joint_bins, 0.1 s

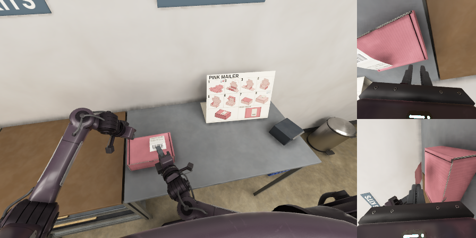R joints -1 20 -64 95 46 -8 -71, 473 11 145, 94 26 -20, -21 0 -98, 0. L joints 31 22 -26 82 -76 -56 74, 570 142 148, 31 -15 -94, 42 91 0, 20. Torso joints 916. Base. Head -12 50. Camera 131 -11 772, 62 -13 -77, -20 -98 0

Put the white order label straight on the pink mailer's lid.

128 128 128 128 128 128 128 1 128 128 128 128 128 128 128 46 128 130 134 128 128 128
